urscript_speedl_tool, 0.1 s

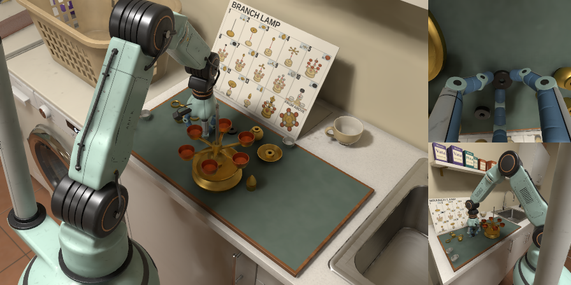R -34 985 1072, -1 100 0, -16 0 99, 28, tips 0 -19 147, 23 13 147, -17 11 147. Base. Camera 1014, 0 69 72, 100 0 0

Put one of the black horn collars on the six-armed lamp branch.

speedl(in_tool([-0.001, 0.003, -0.007, 0.00, 0.00, 0.00]), a=5)
rq_move(231)
set_thumb([0.000, 0.000, 0.000])
set_index([0.000, 0.000, 0.000])
set_middle([0.000, 0.000, 0.000])
set_base([0.000, 0.000, 0.00])
